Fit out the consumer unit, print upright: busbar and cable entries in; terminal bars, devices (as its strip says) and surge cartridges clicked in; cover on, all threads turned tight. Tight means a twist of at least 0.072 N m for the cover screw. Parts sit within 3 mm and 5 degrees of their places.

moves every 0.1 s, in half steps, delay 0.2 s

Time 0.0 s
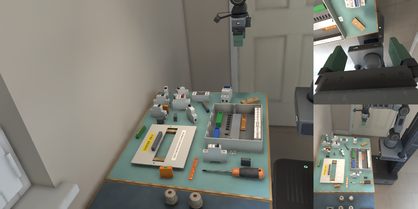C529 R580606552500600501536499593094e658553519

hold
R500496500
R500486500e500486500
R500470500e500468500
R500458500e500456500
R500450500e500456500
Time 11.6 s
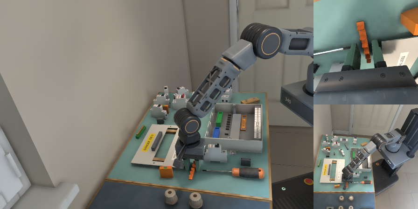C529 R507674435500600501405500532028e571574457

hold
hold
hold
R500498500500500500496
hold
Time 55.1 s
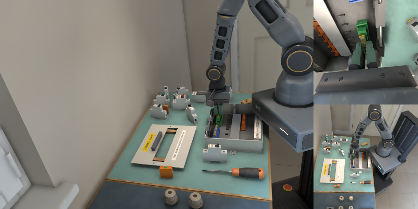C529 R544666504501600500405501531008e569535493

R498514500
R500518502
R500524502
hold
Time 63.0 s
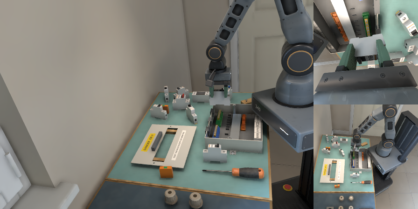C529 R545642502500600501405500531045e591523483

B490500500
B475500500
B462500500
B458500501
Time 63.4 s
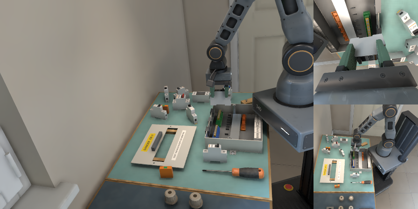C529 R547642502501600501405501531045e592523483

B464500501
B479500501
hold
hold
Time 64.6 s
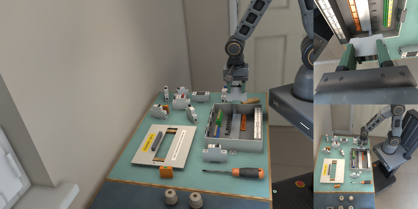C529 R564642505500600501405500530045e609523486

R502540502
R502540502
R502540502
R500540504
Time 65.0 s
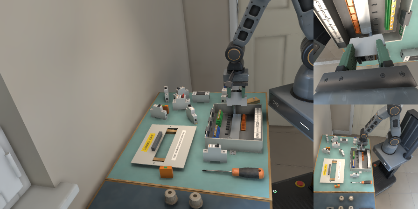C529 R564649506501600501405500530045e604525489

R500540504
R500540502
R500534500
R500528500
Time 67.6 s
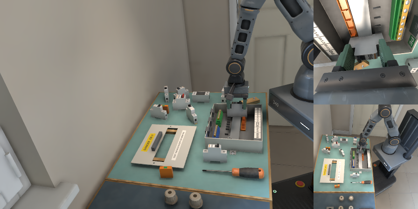C529 R564662506500600501405500530055e590533495

R480430521500526500500
R461452543500550500500
R445476559500566500500
R441492564500574500500
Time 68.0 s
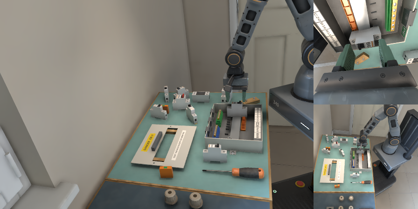C529 R563652508500600501407500538055e599527491

R440500566500576500500
R436502570500576500500
R436504570500576500500
R436504570500574500500
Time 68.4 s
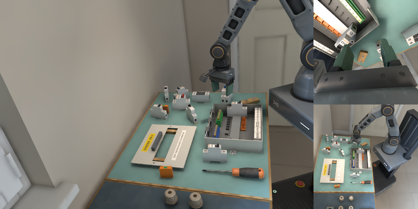C529 R551648521500600501439500579062e595531497

R434506571500576500500
R434506573500576500500
R434506573502576502500
R434506573502576502500
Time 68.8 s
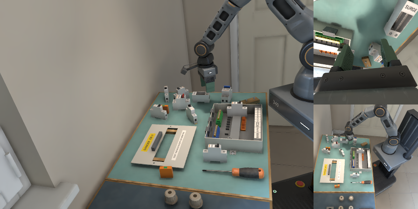C529 R537649537501600500490500600062e586539505

R432508573500576500500
R432508573500576500500
R432508573502576502500
R436508570502572502500
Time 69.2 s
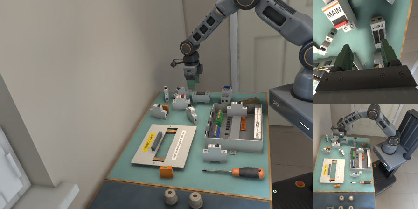C529 R523651552501600499545500589062e578551513

R445508559500560502500
R459506543500544500500
R479502523502524500500
hold
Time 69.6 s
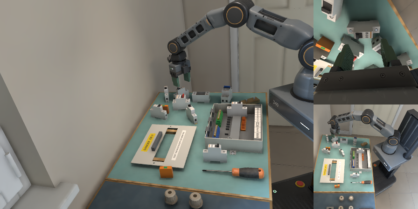C529 R509653567500600500583500555062e571567521

R498498500500500502500
hold
R500500500
R500504500
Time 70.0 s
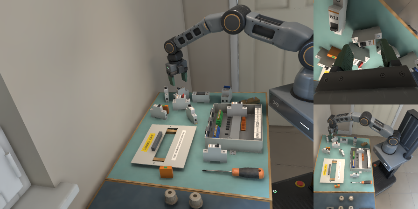C529 R507653570500600500589500546062e570572522

R500516504
R499530508
R499540506502498500500
R500542502
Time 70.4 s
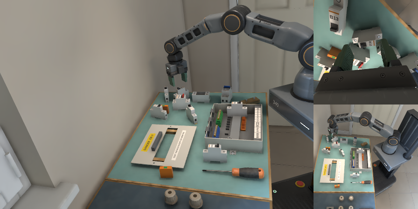C529 R507654570500600500589500546062e570573523

R500540498500500500500
R500534500
R500520500
hold
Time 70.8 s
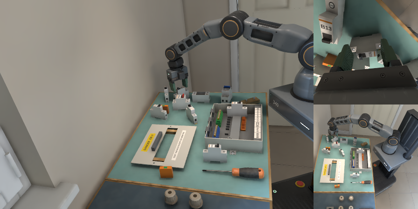C529 R507663571500600500588500547062e568579524

R500500500
R500500500500500500460
R500500500500500500460
R500498500500500500460
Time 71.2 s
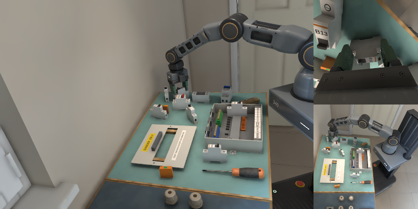C529 R507665571500600500589500546062e568580524

hold
R500500500
R500500500500500500460
R500500500500500500460
R500500500500500500490
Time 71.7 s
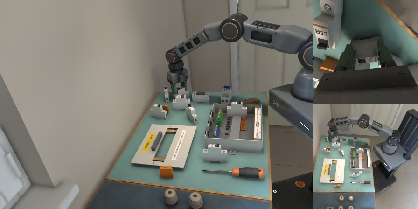C529 R507665571500600500589500546045e568580524

R500500500500500500490
R500500500500500500490
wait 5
R500466500
R501428496500498500500
R512404482500486500500
R528404464500470500500
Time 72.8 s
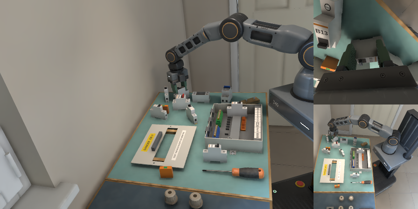C529 R507663571500600500589500546045e568579524

R546422444500450500500
R561444424500432500500
R566462415500426498500
R566468413500424498500
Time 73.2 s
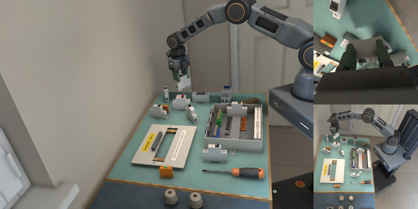C529 R512644564499600501577500564045e574559518

R566474415498424498500
R566478415498424498500
R566480417498424500500
R564482418500424500500
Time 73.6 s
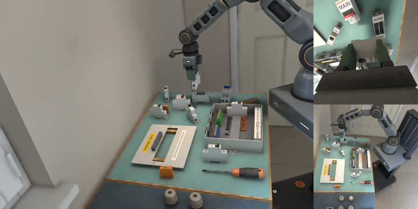C529 R526637546500600501532499595045e585540507

R565486420500424500500
R561488422500424498500
R561492422500422498500
R561494422498424498500
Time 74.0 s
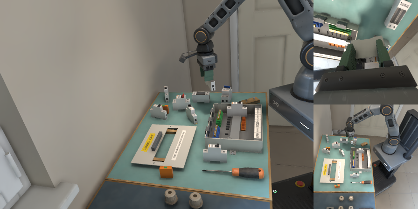C529 R540633529499600501477499597045e597530496

R559498424498424498500
R558504428500426500500
R554518431500428500500
R549538438500434498500
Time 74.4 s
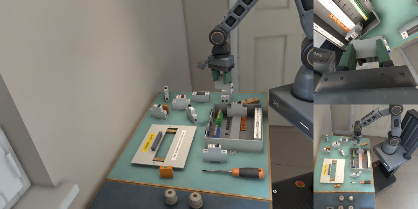C529 R552632512500600500428500569045e608524487

R528574462498458498500
R511602489
R500600502500500500500
R500576502
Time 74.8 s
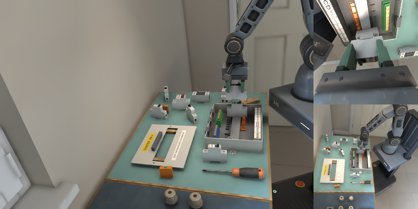C529 R562641500500600500405500531045e610523484

R500542498
R500512500
hold
hold
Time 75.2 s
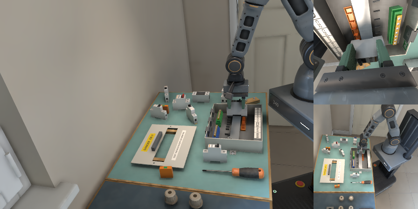C529 R562658500500600500405500531045e593530489

R498506502
R499514504
R500522504
R500524502
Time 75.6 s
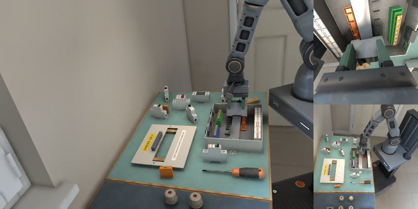C529 R562658500500600500405500531045e593530490

R500520502
R500516500500500502500
R500516500
R498520500
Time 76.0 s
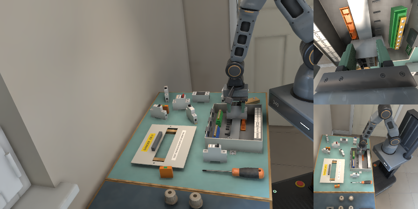C529 R562663500500600500405500531045e589533491

R498522500
hold
hold
R498508500
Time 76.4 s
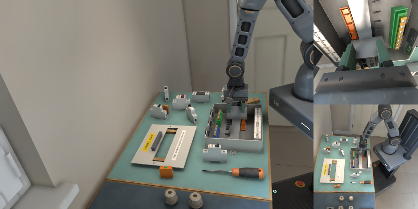C529 R562663500500600500405500531045e588533491

R498498500
R498494500
hold
hold
R498494500500500500510
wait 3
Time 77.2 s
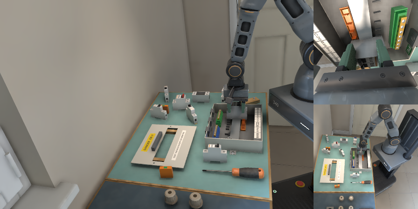C529 R562663500500600500405500531045e589533491

hold
hold
hold
hold
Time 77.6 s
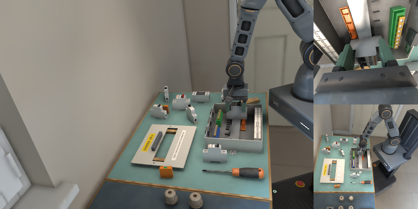C529 R562662500500600500405500531055e589532491

R502464500
R497432506500502500507
R476432533500520500500
R451452564500538500500
R432476587498548500500
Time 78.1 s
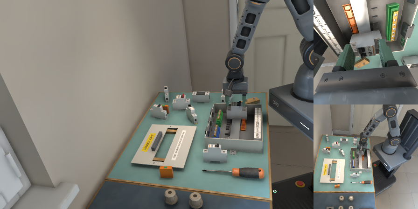C529 R561653501500600501406499533055e596528489

R429492595500552500500
R424502600500554500500
R424504600500550500500
R426506600500548500500
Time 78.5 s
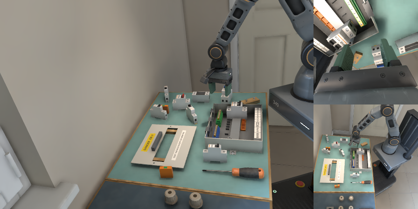C529 R547648520500600500423500564062e595530495

R426506600502546500500
R424508600502544500500
R424510600500544500500
R423510598500544500500
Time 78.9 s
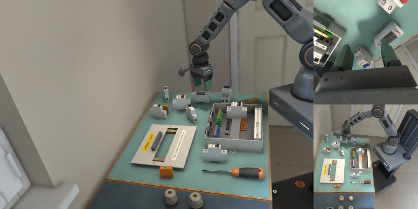C529 R531649542500600500450500587062e585540506

R423510598500542502500
R429510593502538502500
R432510587502536502500
R441508576502530500500
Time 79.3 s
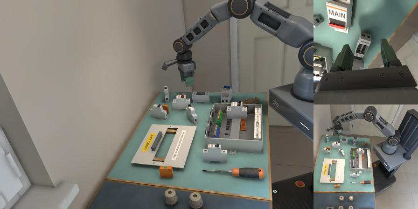C529 R516651563500600499480501598062e575557517

R451508560500524500500
R470506538500514502500
R488504516500506502500
hold
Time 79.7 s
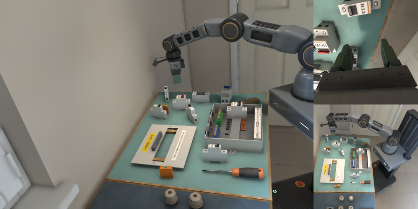C529 R505653578500600499501501600062e569581526

hold
hold
hold
B502500500
B511500500
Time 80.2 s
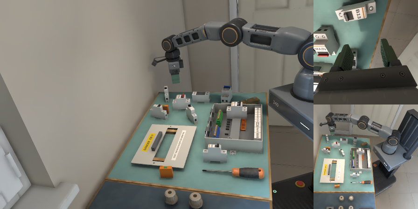C529 R504653578500600499502501600062e569586527

B526500500
B538500500
B540500500
B532500500
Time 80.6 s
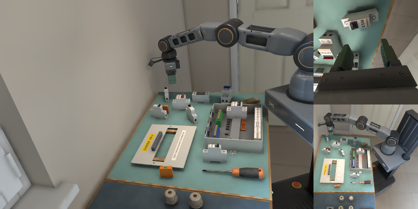C529 R497653577499600500502500600062e564586525

B516500500
hold
hold
hold
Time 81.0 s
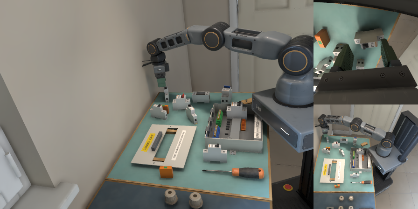C529 R486653575500600500502500600062e551586523

hold
hold
hold
R500516504502502500500
R499532510
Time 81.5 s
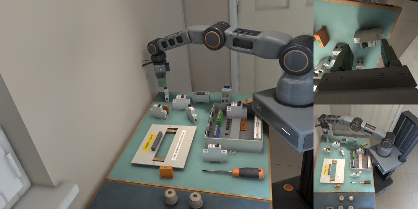C529 R486653575500600500502500600062e551586523

R499542508
R500542502
R500538500
R500534500
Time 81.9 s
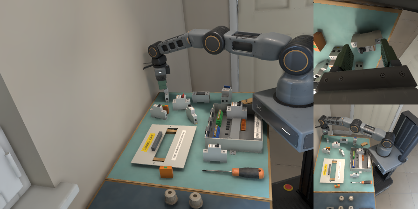C529 R486658576500600500503500600062e550591524

R500520500
hold
R500500500
R500500500500500500460
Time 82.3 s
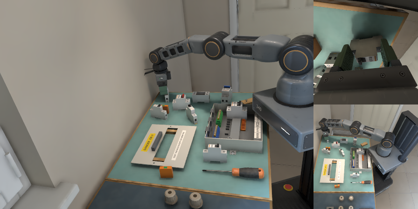C529 R486665576500600500502500600062e550596524

R500500500500500498460
R500500500500500500460
R500502498500500500500
R500498500500500500460
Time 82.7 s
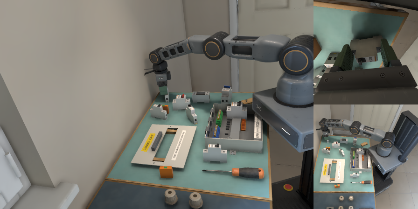C529 R486665576500600500503500600062e550597524

R500500500500500500460
R500500500500500500490
R500500500500500500490
R500500500500500500490
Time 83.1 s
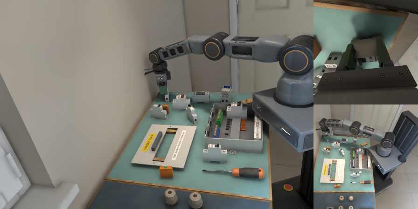C529 R486665576500600500502500600045e550597524

hold
hold
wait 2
R500466498
R503434496
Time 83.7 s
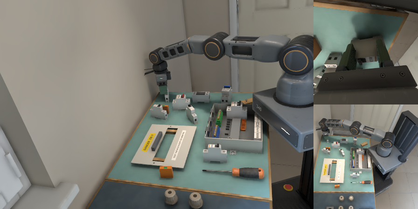C529 R486665576500600500503500600045e550597524

R514430480500492500500
R528454462500486500500
R533464454500484500500
R540462445500482500500
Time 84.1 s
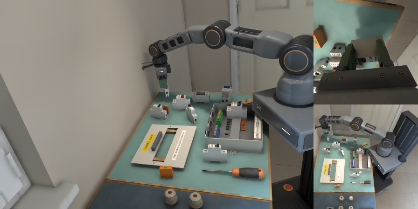C529 R488655573500600500499500600045e551584523

R552458429500474498500
R562452414500468498500
R567450405498464498500
R567454405498464498500
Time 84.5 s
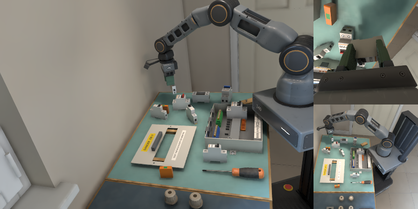C529 R497646560499600501482499598045e557561516

R567456405498464498500
R567458405498462498500
R567458405498460498500
R567460407500460498500
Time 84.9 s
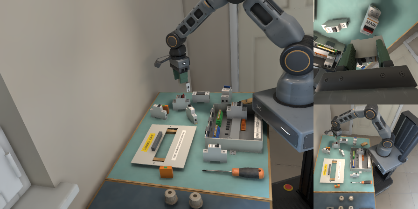C529 R511636540499600500457499590045e568540503

R569462403500458500500
R568464401498456498500
R569466403498454498500
R569470403498450498500
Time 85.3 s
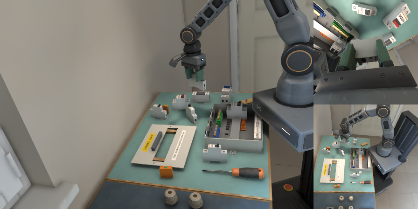C529 R526628520499600501432499573045e583527490

R569476403498448498500
R562490412500450498500
R545510438500462498500
R526520463498478498500
